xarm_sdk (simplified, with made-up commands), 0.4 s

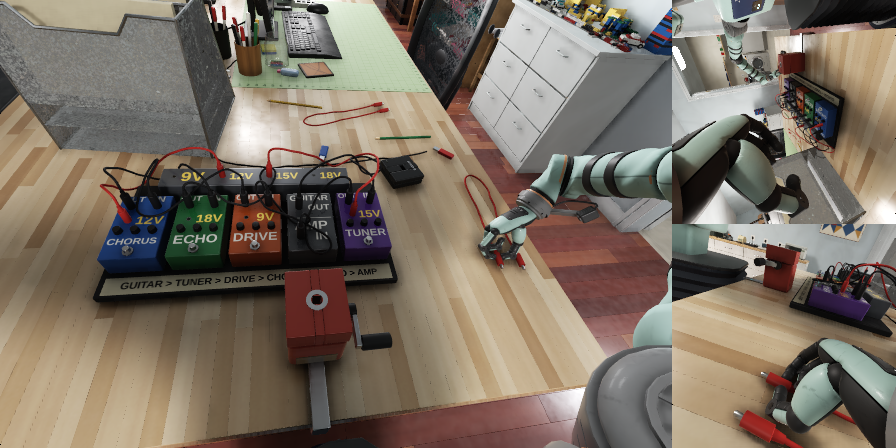R 343 -508 -4, -48 21 -85, 40 92 0, 0, tips 15 30 88, 15 50 89, 5 36 57. L 498 425 301, 73 -23 -64, 29 96 -1, 20, tips 13 -17 91, 14 -62 92, 5 -37 62. Base. Head -24 38. Camera 190 -35 481, 55 -32 -77, -40 -91 10
right.set_servo_cartesian([343.0, -508.4, -4.2, 179.9, -31.4, 156.6])
right.set_gripper_position(5)
right.move_thumb(15.3, 29.9, 88.0)
right.move_index(15.5, 49.7, 89.3)
right.move_middle(5.1, 36.2, 56.9)
left.set_servo_cartesian([497.6, 425.2, 300.6, -179.4, 50.0, 163.3])
left.set_gripper_position(209)
left.move_thumb(13.4, -16.7, 90.8)
left.move_index(13.7, -61.6, 91.6)
left.move_middle(5.2, -36.7, 62.4)
base.move(0.0, 0.0, 0.0)
head.move(-24.4, 38.2)

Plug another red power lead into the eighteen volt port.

right.set_servo_cartesian([341.9, -510.2, -4.8, 180.0, -31.4, 156.6])
right.set_gripper_position(27)
right.move_thumb(15.2, 28.1, 89.1)
right.move_index(15.4, 49.2, 90.3)
right.move_middle(5.2, 37.2, 54.5)
left.set_servo_cartesian([497.7, 425.2, 300.4, -179.5, 49.9, 163.2])
left.set_gripper_position(205)
left.move_thumb(13.2, -16.6, 90.8)
left.move_middle(5.2, -36.7, 62.5)
base.move(0.0, 0.1, 0.0)
